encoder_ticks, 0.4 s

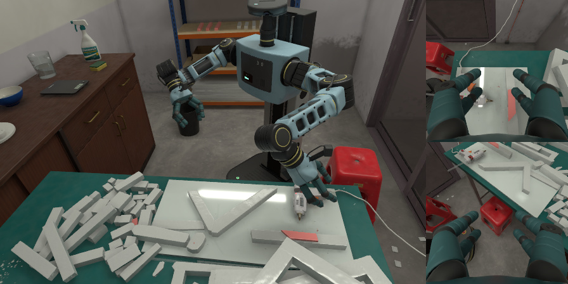R joints 65 18 -44 91 84 -86 63, 499 49 179, 3 69 -72, 100 -4 0, 59, tips 19 -38 131, 19 38 131, -19 37 131, -19 -38 131. L joints 120 57 -126 61 -103 115 36, 432 588 176, -45 46 -77, 72 70 0, 52, tips 19 34 131, 19 -34 131, -19 -34 131, -19 34 131. Torso joints 535. Camera 930 832 734, -44 -67 -60, -80 60 -8
2783,2249,1547,3087,3001,1071,2761,59,19,-38,131,19,38,131,-19,37,131,-19,-38,131,3411,2698,619,2746,879,3360,2463,52,19,34,131,19,-34,131,-19,-34,131,-19,34,131,535

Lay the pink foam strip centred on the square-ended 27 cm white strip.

done
